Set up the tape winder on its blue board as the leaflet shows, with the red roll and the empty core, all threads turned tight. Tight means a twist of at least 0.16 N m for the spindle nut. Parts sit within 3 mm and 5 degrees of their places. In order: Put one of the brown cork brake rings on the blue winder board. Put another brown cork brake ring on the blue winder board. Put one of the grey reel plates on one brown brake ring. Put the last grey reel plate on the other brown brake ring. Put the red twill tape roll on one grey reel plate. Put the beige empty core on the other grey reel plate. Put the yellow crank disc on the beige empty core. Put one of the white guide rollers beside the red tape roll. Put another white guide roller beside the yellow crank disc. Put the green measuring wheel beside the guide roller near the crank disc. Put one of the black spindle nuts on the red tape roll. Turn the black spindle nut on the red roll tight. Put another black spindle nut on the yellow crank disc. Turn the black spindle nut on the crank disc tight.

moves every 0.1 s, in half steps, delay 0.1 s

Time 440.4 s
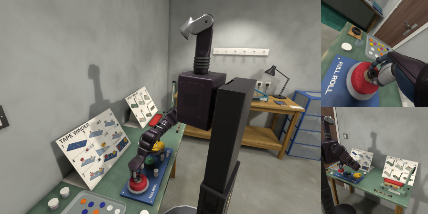C522 R476653392500600497433498426008t503524604i522552606m506537559r492534552l482534547e523609470

Rt511513496
Rt510514496i497487496
Rt504500500i497500500
Rt503498500i498502500
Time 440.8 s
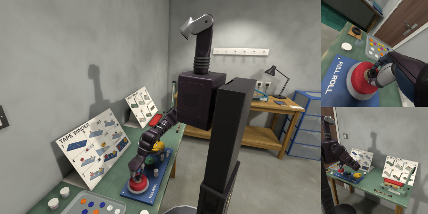C522 R475653392500600497433498426012t510521605i515555605m506537559r492534552l482534547e523609470

Rt502496500i499504500
Rt499497499i501503499
R500502500t493499500i507501500
Rt488503500i512497500
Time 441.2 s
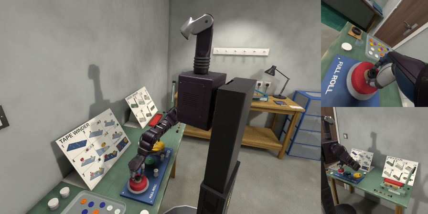C522 R476653392500600497433498426018t513518605i513559605m506537559r492534552l482534547e523609470

Rt486507500i513494500
Rt491508500i508493500
Rt500510500i501491499
Rt508512499i495488497
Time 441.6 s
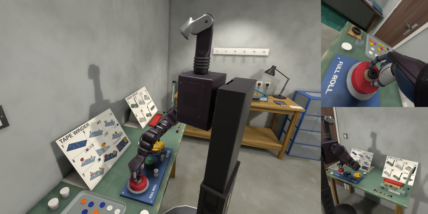C522 R476653393500600497433498426011t498523605i527554605m506537559r492534552l482534547e523609470

Rt511513498i493487496
Rt511508499i494490497
Rt511508499i494491497
Rt511508498i493490496
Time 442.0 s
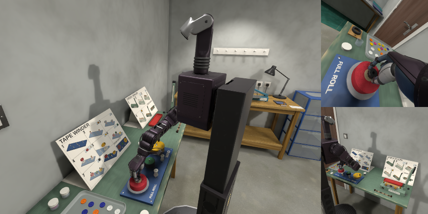C522 R476653393500600497433498426004t501527604i525550605m506537559r492534552l482534547e523609470

Rt511509498i493490496
Rt512510497i494490495
Rt512511496i494489495
hold
